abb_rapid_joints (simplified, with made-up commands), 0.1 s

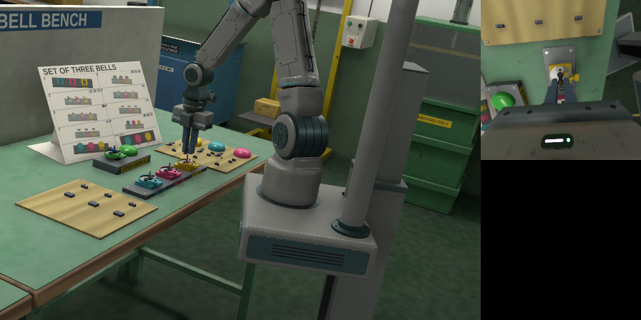R joints 61 21 23 130 -15 31 -92, 343 -241 67, 0 0 -100, -91 42 0, 11. Torso joints 483. Base. Camera 225 1330 595, -2 -95 -32, -99 -3 15
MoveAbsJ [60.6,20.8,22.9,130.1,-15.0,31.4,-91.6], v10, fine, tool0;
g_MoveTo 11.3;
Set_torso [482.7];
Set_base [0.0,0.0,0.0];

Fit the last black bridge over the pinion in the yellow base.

MoveAbsJ [60.5,21.3,22.7,130.2,-15.5,31.0,-91.7], v20, fine, tool0;
g_MoveTo 6.0;
